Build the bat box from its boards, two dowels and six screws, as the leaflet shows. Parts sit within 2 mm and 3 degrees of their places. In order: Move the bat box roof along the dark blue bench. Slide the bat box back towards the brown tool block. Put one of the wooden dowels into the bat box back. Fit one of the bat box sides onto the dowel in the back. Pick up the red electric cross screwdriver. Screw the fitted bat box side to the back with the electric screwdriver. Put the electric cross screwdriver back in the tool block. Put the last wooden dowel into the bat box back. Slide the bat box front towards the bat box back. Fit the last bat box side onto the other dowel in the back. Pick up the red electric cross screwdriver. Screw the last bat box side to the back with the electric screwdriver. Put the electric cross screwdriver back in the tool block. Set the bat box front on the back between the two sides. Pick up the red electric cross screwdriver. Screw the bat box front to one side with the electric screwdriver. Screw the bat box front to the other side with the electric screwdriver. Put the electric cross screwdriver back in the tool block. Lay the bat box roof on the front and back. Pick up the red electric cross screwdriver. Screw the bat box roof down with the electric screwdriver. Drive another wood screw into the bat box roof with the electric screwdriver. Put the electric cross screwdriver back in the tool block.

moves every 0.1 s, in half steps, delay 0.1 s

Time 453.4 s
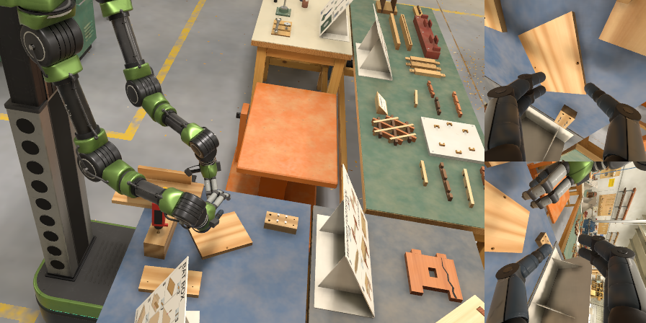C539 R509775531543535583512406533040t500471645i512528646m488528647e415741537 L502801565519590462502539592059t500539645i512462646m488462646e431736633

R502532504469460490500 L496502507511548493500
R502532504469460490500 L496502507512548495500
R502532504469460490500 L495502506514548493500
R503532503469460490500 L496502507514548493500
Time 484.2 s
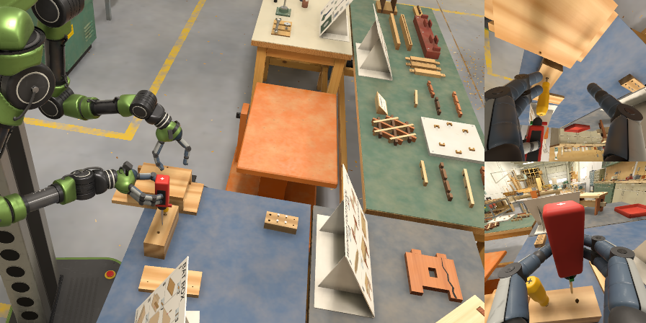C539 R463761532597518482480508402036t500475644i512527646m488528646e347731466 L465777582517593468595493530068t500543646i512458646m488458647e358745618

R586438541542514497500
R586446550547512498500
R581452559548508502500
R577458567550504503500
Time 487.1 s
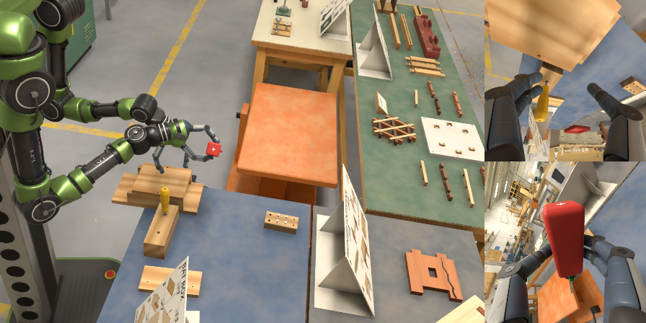C539 R498742561593536492466574442036t500475644i512527646m488528646e378753498 L465783583516593468595493529068t500543646i512458646m488458647e357752618

R497554500e500556500 L498554499e500556500
R496536499e502550501 L497538500e501550498
L497518500
hold
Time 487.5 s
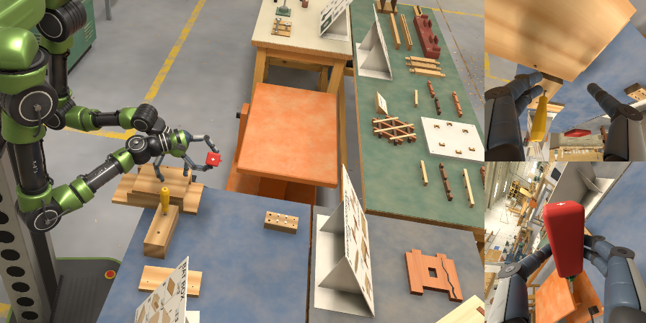C539 R498751561593536492466574442036t500475644i512527646m488528646e378761498 L465792583516593468595493530068t500543646i512458646m488458647e357760618

hold
hold
R500500500503500503500
R504500501507500504500
R513502500518502507500
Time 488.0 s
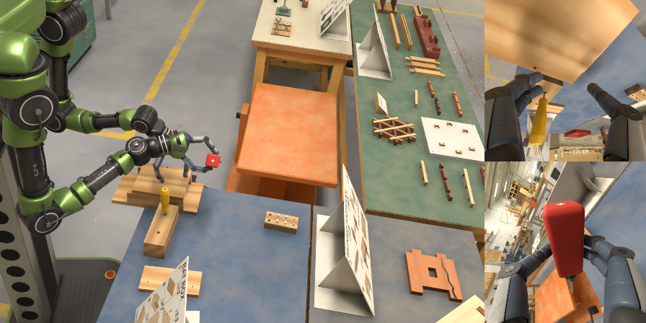C539 R498752561593537492466574442036t500475644i512527646m488528646e378762498 L465792583516593468595493530068t500543646i512458646m488458647e358760618

R518506500528502510500
R525508498537502515500
R528512498543504518500
R530512499544504519500
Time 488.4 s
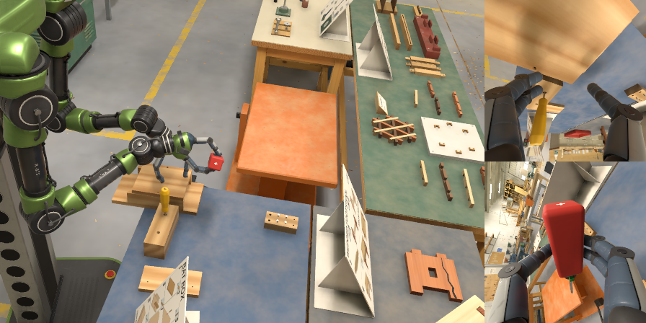C539 R502753561590544498460580454036t500475644i512527646m488528646e380762501 L465792583516593468595493530068t500543646i512458646m488458647e358760618

R530512499546504520500
R528512500547504519500
R528512498547506519500
R527512499547506519500t500531487m500469488
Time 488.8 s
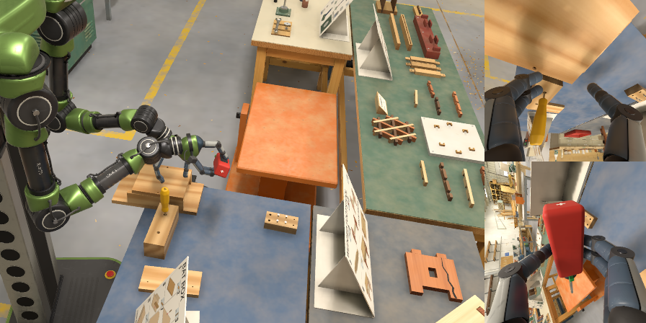C539 R507756561584553508450583476036t500475644i512527646m488528646e384762503 L465792583516593468595493530068t500543646i512458646m488458647e358760618

R527512499547506519500
R527514499547506519500
R527512499547508519500
R524512499547508519500
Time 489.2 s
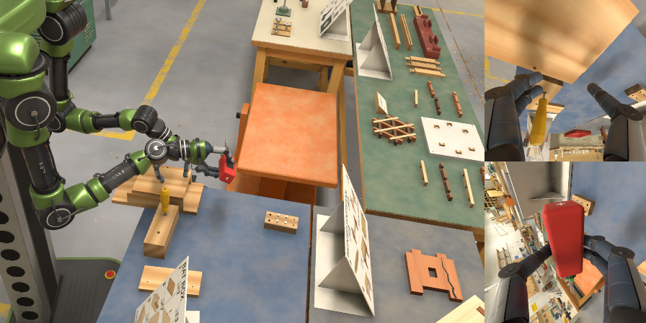C539 R511758562579558520441580500036t500475645i512527646m488528646e387762506 L465792583516593468595493530068t500543646i512458646m488458647e358760618

R524510499546508520500
R524510499547508519500
R524508499547508519500
R523510501547508519500
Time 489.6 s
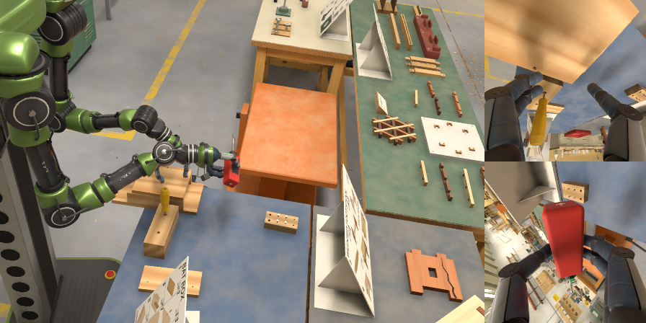C539 R516761562573560532432570523036t500475645i512527646m488528646e391762507 L465792583516593468595493530068t500543646i512458646m488458647e357760618

R524508499547510519500
R523508501547510519500
R523510501546510520500
R523508501546510520500
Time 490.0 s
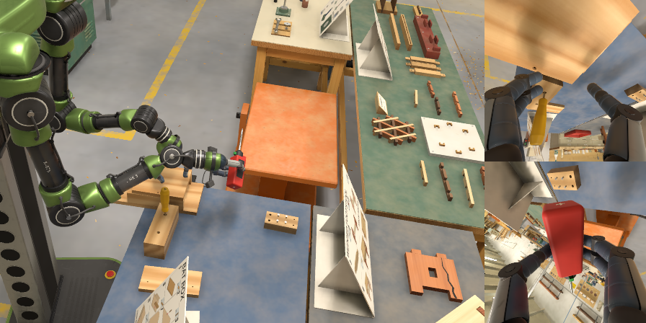C539 R520763563568558544427553543036t500475645i512527646m488528646e394761508 L465792583516593468595493530068t500543646i512458646m488458647e357760618

R523506501546510520500
R523506501547510519500
R523504501547510519500
R523504501547510519500
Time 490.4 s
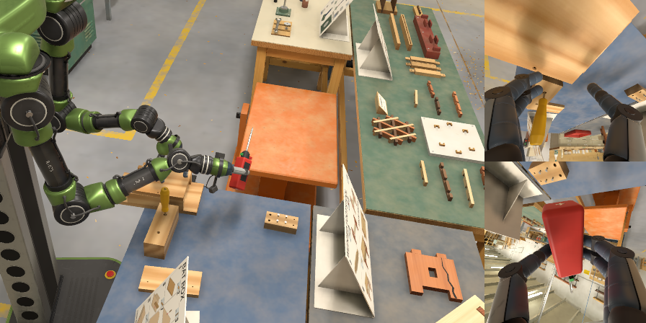C539 R524764563565552555425532558036t500475645i512527646m488528646e398761509 L465792583516593468595493530068t500543646i512458646m488458647e357760618

R523504501546510520500
R523504501546510520500
R524504499546512520500
R523504501546512520500
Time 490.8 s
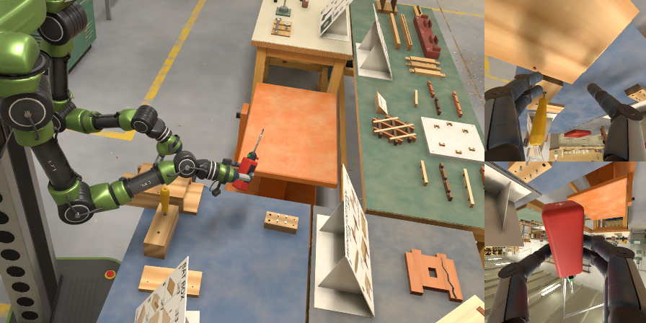C539 R528765564562544564426507567036t500474645i512527646m488528646e401760510 L465792583516593468595493530068t500543646i512458646m488458647e357760618

R524502502546512520500
R524502502546512520500
R523502501546512520500
R523504501546512520500
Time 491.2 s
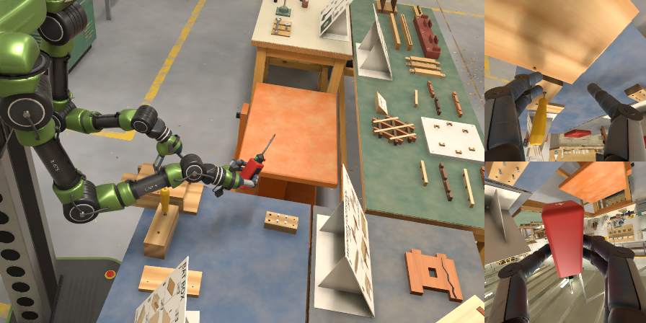C539 R532766565562534570432480570036t500474645i512527646m488528646e405759511 L465792583516593468595493530068t500543646i512458646m488458647e357760618

R523502501546512520500
R524502502544512522500
R524502502544512522500
R524500502544512522500
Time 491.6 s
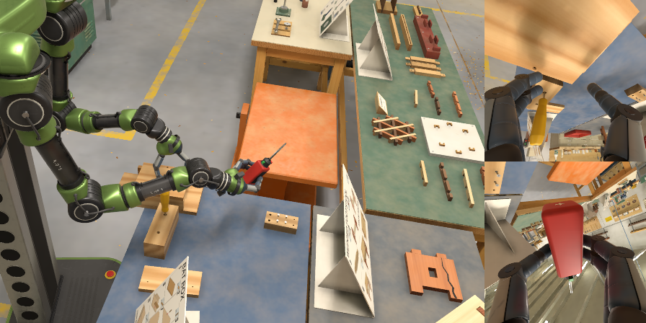C539 R537767565564523573440455566036t500474645i512527646m488527646e409758511 L465792583516593468595493530068t500543646i512458646m488458647e357760618

R523500501544512522500
R521500502544510522500
R523500504544510522500
R523500504544512522500
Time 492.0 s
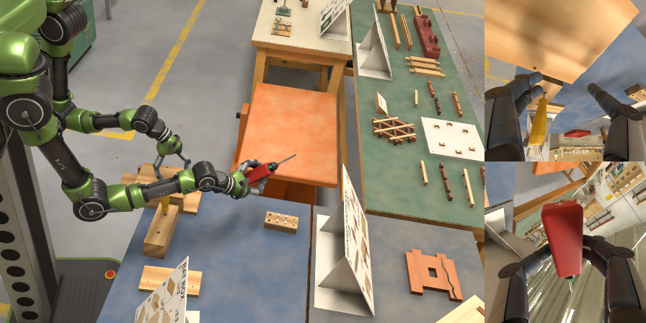C539 R541767566566513574451433556036t500474645i512526646m488527646e413757511 L465792583516593468595493530068t500543646i512458646m488458647e357760618

R521500502542512522500
R514498502530508515500
R507498501516504509500
hold
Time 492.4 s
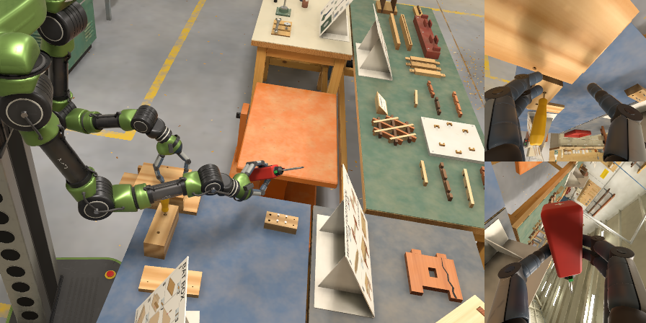C539 R544767566569505572463417542036t500474645i512526646m488527646e416756512 L465792583516593468595493530068t500543646i512458646m488458647e357760618

hold
hold
R504498501513504506500
R513498503527506515500
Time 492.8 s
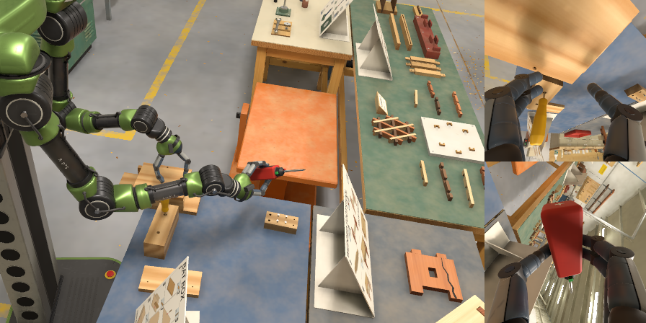C539 R545767566570504571464416540036t500474645i512526646m488527646e416756512 L465792583516593468595493530068t500543646i512458646m488458647e357760618

R520498504539510520500
R523498504543510523500
R522500505543512523500
R520498504545512525500
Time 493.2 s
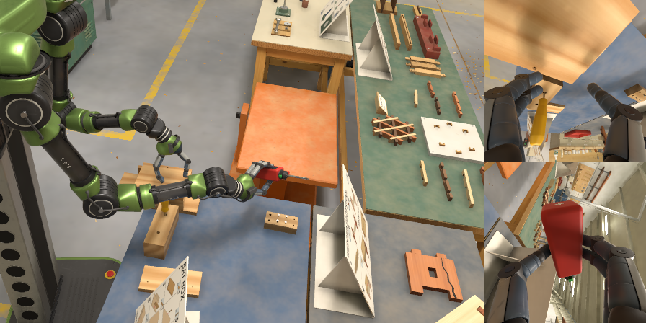C539 R549768567574497567477405522036t500474645i512526646m488527646e419754512 L465792583516593468595493530068t500543646i512458646m488458647e357760618

R520496504543512523500
R520498504543512523500
R520498504543512523500
R520498504543512523500
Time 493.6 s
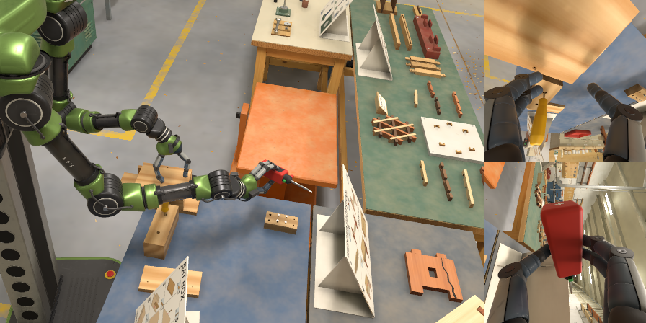C539 R553767568579492561491400499036t500474645i512526646m488527646e423753513 L465792583516593468595493530068t500543646i512458646m488458647e357760618

R520498504545510525500
R519498503545510525500
R519496503543510523500
R519496503543512523500
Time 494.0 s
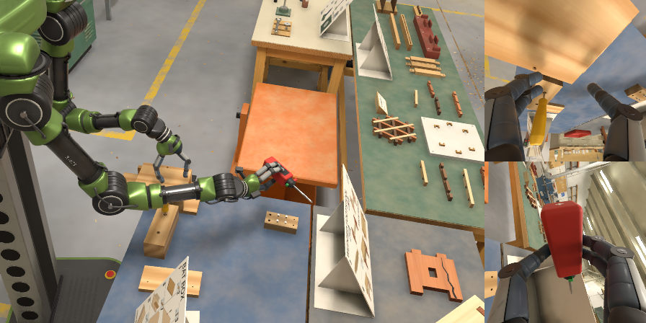C539 R556767568584489553504403474036t500474645i512526646m488527646e426751514 L465792583516593468595493530068t500543646i512458646m488458647e357760618

R517496501543512523500
R517496501543512523500
R517496501542512525500
R517496501543512526500
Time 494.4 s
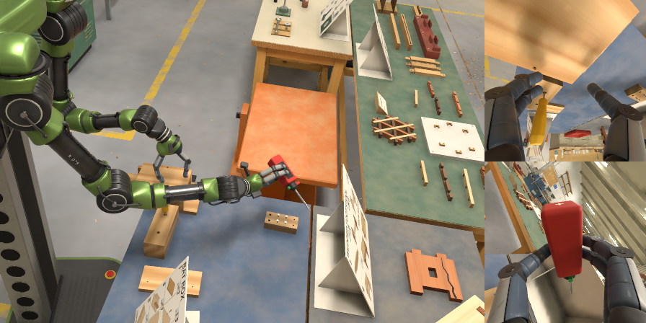C539 R560767568589489545514414452036t500474645i512526646m488527646e429750514 L465792583516593468595493530068t500543646i512458646m488458647e357760618

R516498500543512526500
R516496500545512525500
R514498499543512523500
R514498499543512523500
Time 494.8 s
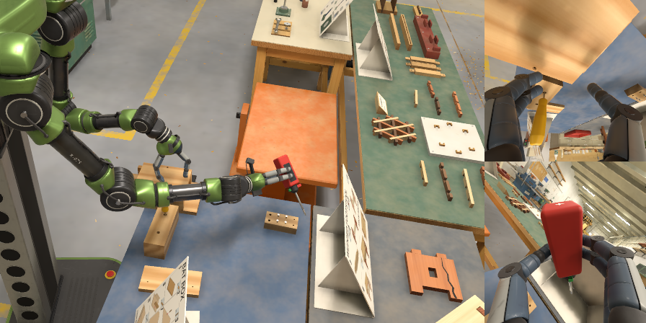C539 R563768568593493536522431431036t500474645i512526646m488527646e431748515 L465792583516593468595493530068t500543646i512458646m488458647e357760618

R513498498542510525500
R513496498542510525500
R513496498542510525500
R513498498543512526500
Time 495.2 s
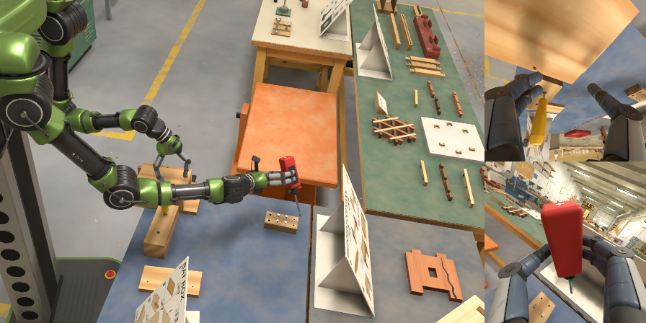C539 R565768568596499530526452416036t500474645i512526646m488527646e433747516 L465792583516593468595493530068t500543646i512458646m488458647e357760618

R510500498543512526500
R508498496543512526500
R508498496543510523500
R508498496542510522500
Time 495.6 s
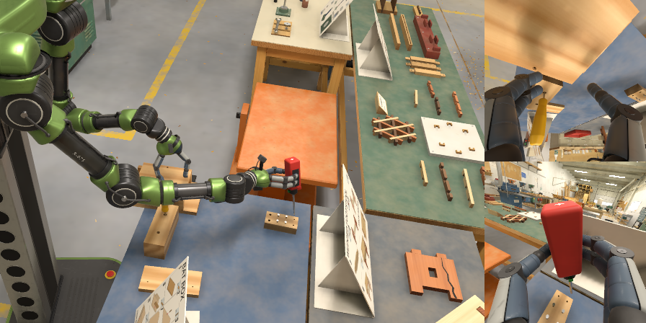C539 R567768567597507524525478406036t500474645i512526646m488527646e435746516 L465792583516593468595493530068t500543646i512458646m488458647e357760618

R507506495537510521500
R504512495531508519500
R503524497522506514500
R500526497515504507500
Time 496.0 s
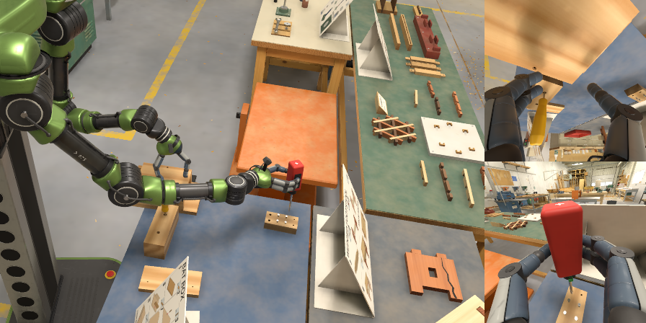C539 R569771567597514521522499402036t500474645i512526646m488527646e436745517 L465792583516593468595493530068t500543646i512458646m488458647e357760618

R498524499
R498518499
hold
hold
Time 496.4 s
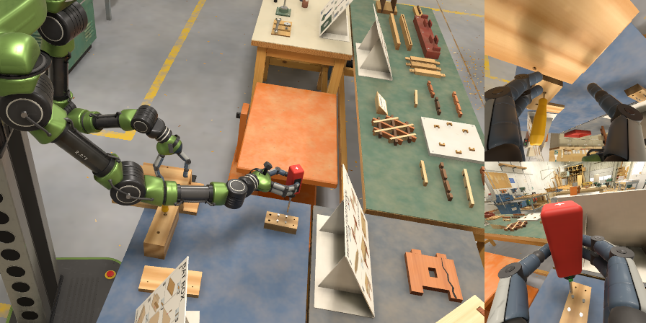C539 R569775566597515521521502402036t500474645i512526646m488527646e438744517 L465792583516593468595493530068t500543646i512458646m488458647e357760618

R496498499
hold
hold
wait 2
R497500500
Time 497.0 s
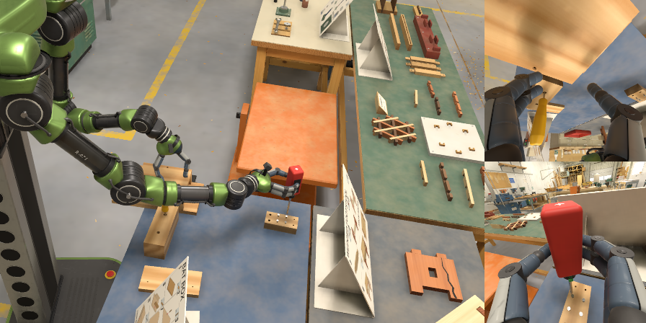C539 R569775566597515521521502402036t500474645i512526646m488527646e438744517 L465792583516593468595493530068t500543646i512458646m488458647e357760618

R497504500
R499508502499500502500
R499512502
R500514500497500500500
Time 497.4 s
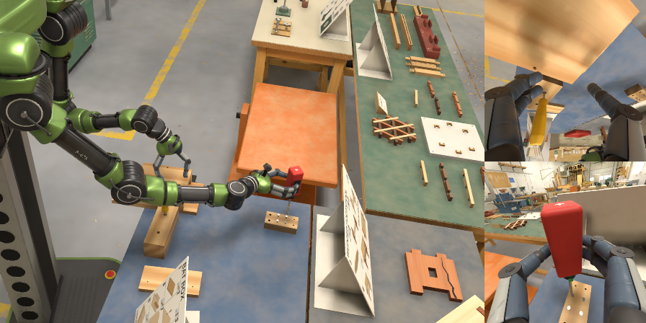C539 R569777567597515521521502402036t500474645i512526646m488527646e438743517 L465792583516593468595493530068t500543646i512458646m488458647e357760618

R498514499
R498510499
R496508499
hold
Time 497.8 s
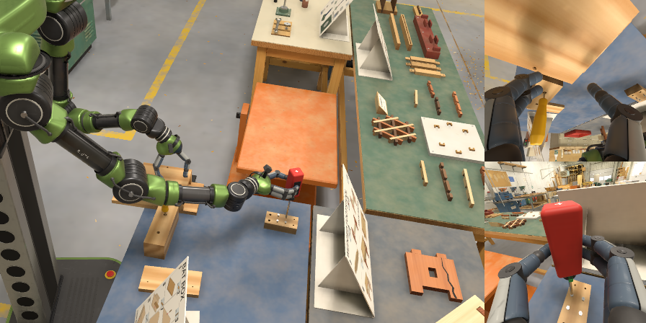C539 R569778567597515521521501402036t500474645i512526646m488527646e440742518 L465792583517593468595493530068t500543646i512458646m488458647e357760618

hold
hold
hold
hold
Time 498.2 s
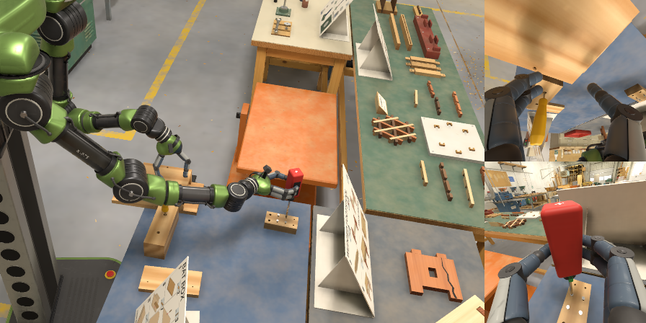C539 R569778567597515521521501402036t500474645i512526646m488527646e440742518 L465792583516593468595493530068t500543646i512458646m488458647e357760618

hold
hold
hold
hold
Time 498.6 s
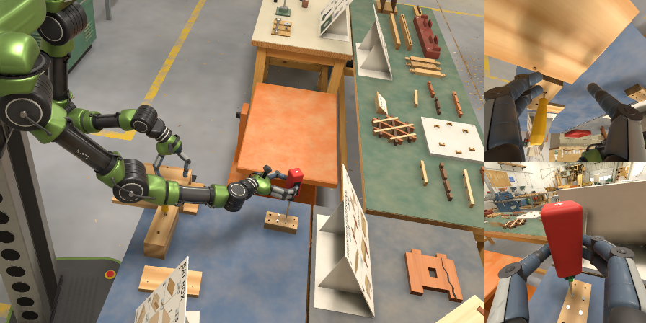C539 R569778567597515521521501402036t500474645i512526646m488527646e440742518 L465792583516593468595493530068t500543646i512458646m488458647e357760618

hold
hold
hold
hold
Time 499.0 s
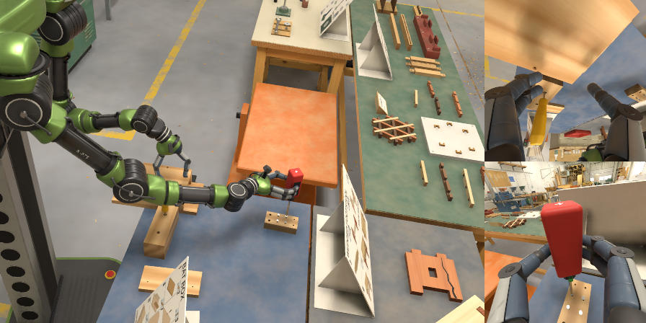C539 R569778567597515521521501402036t500474645i512526646m488527646e440742518 L465792583516593468595493530068t500543646i512458646m488458647e357760618

hold
hold
hold
hold
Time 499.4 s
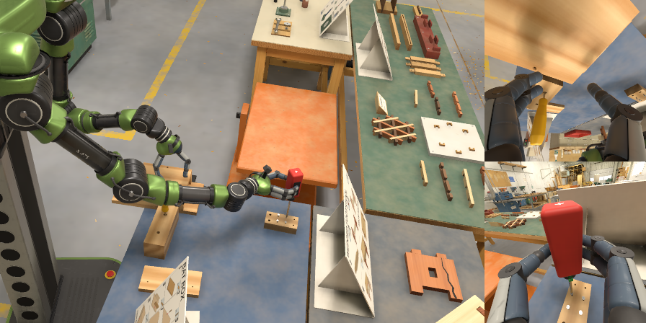C539 R569778567597515521521501402036t500474645i512526646m488527646e440742518 L465792583516593468595493530068t500543646i512458646m488458647e357760618

hold
L498498499497498500500t500501500i500499500m500499500
L498496499493494502500
L498494499485486506500
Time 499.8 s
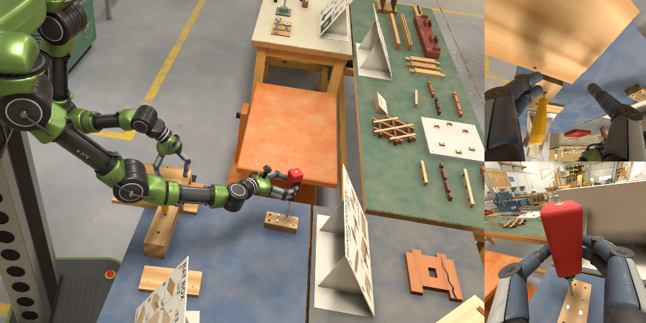C539 R569778567597515521521501402036t500474645i512526646m488527646e440742518 L465792583517593467595494530069t500544646i512458646m488457647e357760618

L497492497479480509500
L497490497474474512500
L497488497470468514500
L496488499469466515500
